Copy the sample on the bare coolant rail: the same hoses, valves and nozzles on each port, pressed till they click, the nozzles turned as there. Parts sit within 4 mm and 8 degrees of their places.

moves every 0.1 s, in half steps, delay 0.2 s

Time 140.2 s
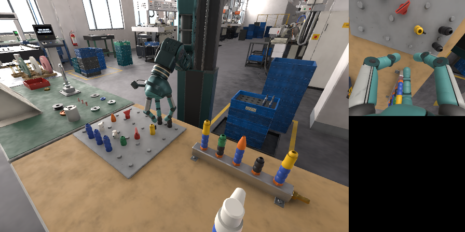C531 R484578382501600500571499570033t500475652i522513652m479512652e513539453

R467518537501494502500
R485510517
R496502505
hold
hold
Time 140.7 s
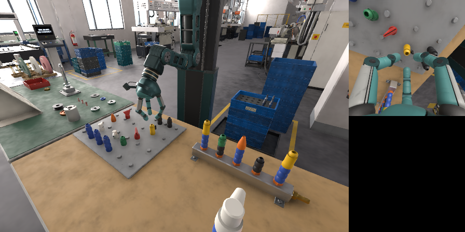C531 R474583393500600500567500574033t500475652i522513652m479512652e519538462

R500520500
R500540500
R500544500
R500542500
R500542500
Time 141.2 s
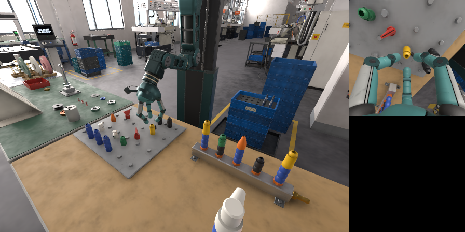C531 R474589393500600500567500574033t500475652i522513652m479512652e519538462

R500540500
R500530500
R500520500
hold
hold
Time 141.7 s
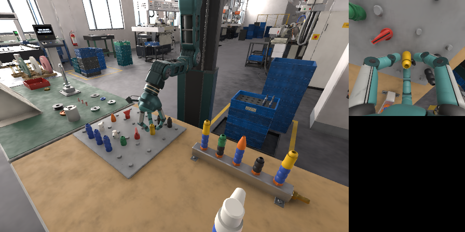C531 R474599393500600500567500574033t500475652i522513652m479512652e519538463

hold
Rt500504500i496498500m504498500
hold
Rt500505500m504498500
Rt500505500i496498500m504498500
Rt500504500i496498500m504498500
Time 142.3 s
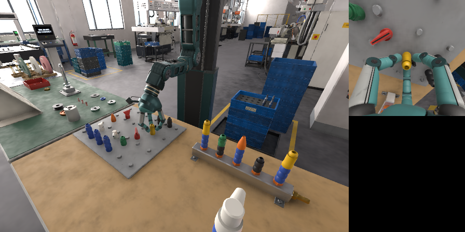C531 R474599393500600500567500574025t500479652i519511652m482510652e519538463

Rt500505500i496498500m504497500
Rt500499500i496498500m501500500
Rt500505498i494496497m507496496
Rt500515492i482489489m520489488
Rt500519490i478487485m524486485
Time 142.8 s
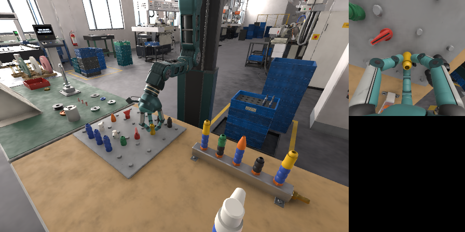C531 R474599393500600500567500574020t500482653i516509653m484509653e519538463

Rm523487485
hold
hold
R504482492m522487486
R511464480
R526456453
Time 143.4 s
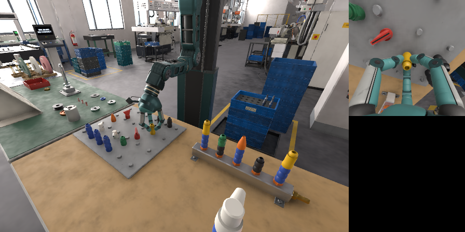C531 R474599393500600500567500574016t500484652i514508652m486508652e519538463

R542456427
R551454412
R553456412
R557456414
R560454417
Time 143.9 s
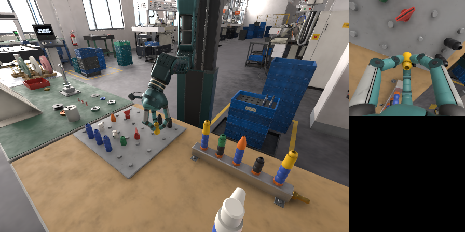C531 R484587376500600500567500574016t500484652i514508652m486508652e512539451

R563452422
R567452427
R572452431
R577450435
R582450443
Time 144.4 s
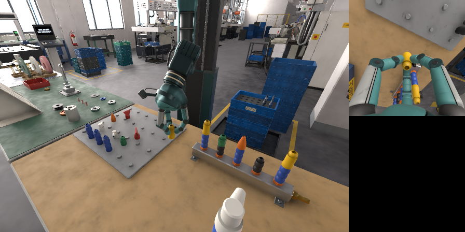C531 R499576357500600500567500574016t500484652i514508652m486508652e512538434

R587450450
R590452457
R590452462
R595454469
R598456473
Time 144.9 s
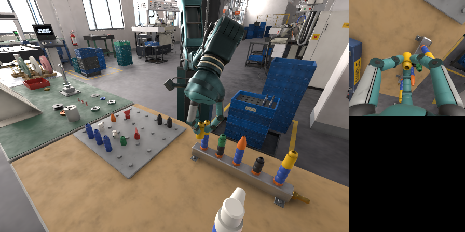C531 R524561342500600500567500574016t500484652i514508652m486508652e523529412

R602462478
R604472482
R606490485
R597514486499502498500
R568552492
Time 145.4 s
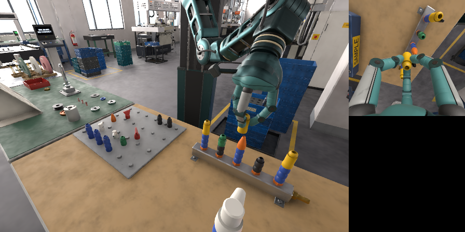C531 R551552335500600500567500574016t500484652i514508651m486508652e537519402

R532584497t500520489i477486484m524485483
R509586499t500522487i474484481m527483480
R499564498t500525485i471483478m529482477
R497534499m529482477
R498512501i472483478m529482477
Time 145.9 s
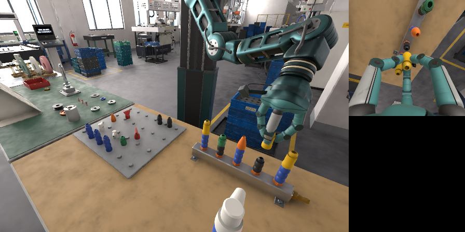C531 R563566334500600500568500574015t500484652i514508651m486508652e541518403

Ri472483478m529482477
Ri472483478m529482477
R498502501500498500500i472483478m529482477
R500514500500494500500i472483478m529482477
R500528500498492501500i472483478m529482477
